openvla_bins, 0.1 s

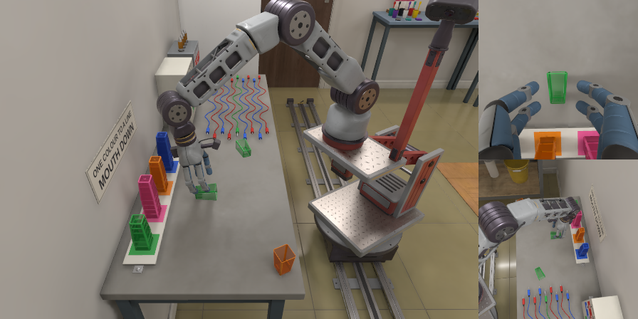R -113 63 918, 21 77 60, -1 62 -79, 58, tips 19 -37 146, 18 37 147, -18 37 146, -18 -38 147. Base. Camera 680, 0 -79 -61

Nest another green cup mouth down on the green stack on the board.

127 128 129 128 135 119 118 128 128 128 128 128 128 128 128 128 128 128 128 128 128 128
